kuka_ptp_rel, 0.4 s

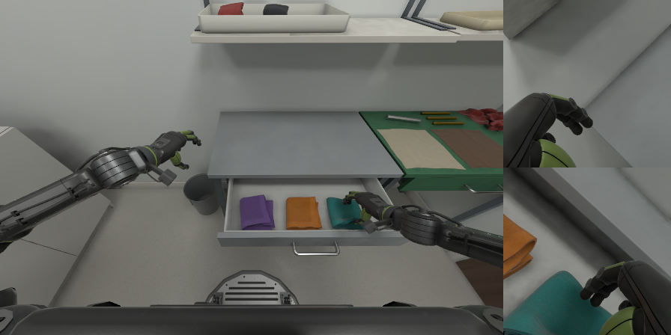R joints 37 91 -79 123 8 -28 79, 369 -366 709, 12 2 -99, 99 11 12, 57, tips 15 11 124, 24 83 125, 6 83 125, -10 40 66, -22 39 60. L joints 41 68 -49 130 30 -45 50, 485 198 888, 44 -17 -88, -82 33 -47, 70, tips 15 -5 124, 24 -89 125, 6 -90 125, -10 -41 66, -21 -39 60. Torso joints 316. Base. Head 0 50. Camera 97 -1 1280, 64 0 -76, 0 -100 0

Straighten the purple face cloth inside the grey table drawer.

R: PTP_REL {A1 0.09, A2 0.27, A3 0.31, A4 0.16, A5 2.44, A6 0.02, A7 -1.99}
R: GRIP(67.1)
R: SET_thumb({thumb_x -0.1, thumb_y -3.9, thumb_z 0.0})
R: SET_index({index_x 0.0, index_y 4.0, index_z 0.0})
R: SET_middle({middle_x 0.0, middle_y 4.0, middle_z 0.0})
L: GRIP(70.4)
